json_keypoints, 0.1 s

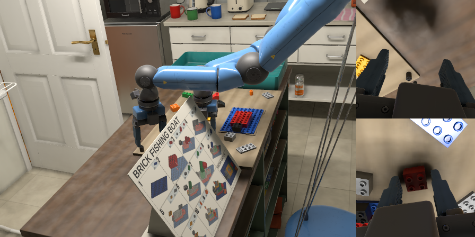R 525 119 900, 0 0 -100, 100 9 0, 46. L 675 297 972, 10 2 -100, 79 61 9, 78. Base. Camera 228 1400 1657, 26 -85 -46, -96 -24 -11
{"right": {"points": [525.4, 118.9, 1019.7, 492.5, 115.9, 899.8, 557.7, 122.0, 899.6]}, "left": {"points": [662.9, 294.9, 1091.4, 712.9, 326.7, 976.2, 636.3, 266.9, 967.8]}, "base": [0.0, 0.0, 0.000]}

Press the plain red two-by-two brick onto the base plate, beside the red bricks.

{"right": {"points": [525.4, 118.7, 1012.1, 512.3, 117.7, 892.2, 537.8, 120.0, 892.1]}, "left": {"points": [662.9, 294.7, 1091.4, 712.9, 326.6, 976.2, 636.3, 266.8, 967.7]}, "base": [0.2, 0.1, 0.000]}
